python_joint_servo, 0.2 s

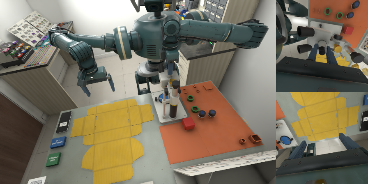R joints 1 109 16 123 -65 93 -144, 319 -358 246, 0 0 -100, 0 -100 0, 110. L joints 102 12 -73 116 -71 102 -167, 280 -10 255, 1 0 -100, 100 -8 1, 28. Torso joints 403. Base. Camera 775 -187 667, -69 0 -73, 15 98 -14
right.servo_j([0.014, 1.900, 0.272, 2.151, -1.140, 1.617, -2.509])
right.gripper.move(0.110)
left.servo_j([1.779, 0.210, -1.275, 2.026, -1.245, 1.778, -2.912])
left.gripper.move(0.028)
torso.move(0.403)
base.move(0.000, 0.000, 0.000)

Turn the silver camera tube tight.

right.servo_j([0.012, 1.902, 0.273, 2.149, -1.139, 1.616, -2.510])
left.servo_j([1.782, 0.204, -1.281, 2.021, -1.246, 1.785, -2.912])
left.gripper.move(0.043)
